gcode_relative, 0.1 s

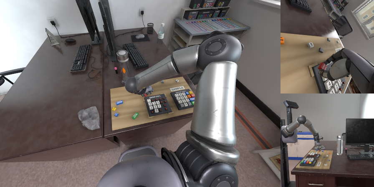R 445 -125 75, 0 0 -100, 45 -89 0, 8, tips 12 24 104, 13 52 105, 6 36 55, -8 35 49. Base. Camera 121 -17 572, 56 -13 -82, -22 -97 0

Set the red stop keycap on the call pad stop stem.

G91 G1 X-11.5 Y-24.2 Z-0.1 A0.0 B-0.1 C-5.3 S0.0
M100 (middle) 0.1 1.1 -1.0
